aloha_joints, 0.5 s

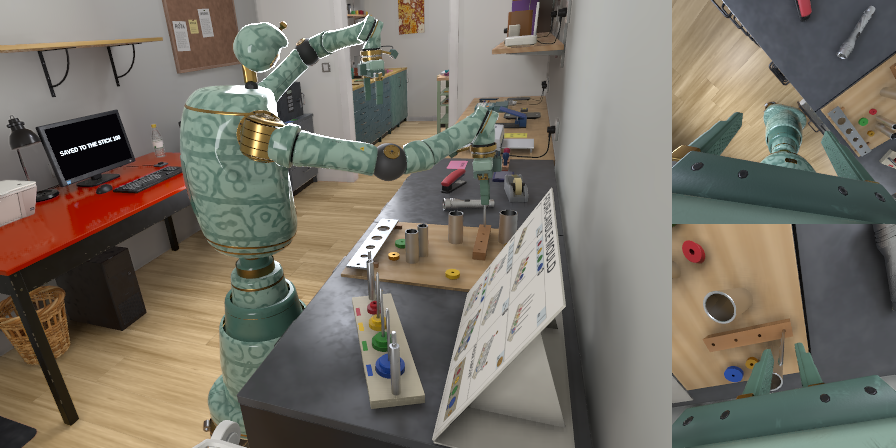R joints 79 21 -43 49 90 -127 -87, 652 -300 119, 6 -6 -100, 57 82 -1, 31. L joints 135 24 -102 86 164 -120 101, 474 110 368, 0 0 -100, 0 -100 0, 110. Torso joints 313. Base. Camera -3 -1360 569, 19 90 -38, 97 -24 -8
[2.358, 0.425, -1.776, 1.498, 2.858, -2.087, 1.757, 1.00, 1.374, 0.372, -0.759, 0.849, 1.578, -2.221, -1.516, 0.28, 0.313, 0.000, 0.000, 0.000]

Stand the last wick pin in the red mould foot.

[2.358, 0.426, -1.776, 1.499, 2.858, -2.087, 1.758, 1.00, 1.344, 0.370, -0.763, 0.839, 1.536, -2.160, -1.556, 0.28, 0.313, 0.000, 0.000, 0.000]
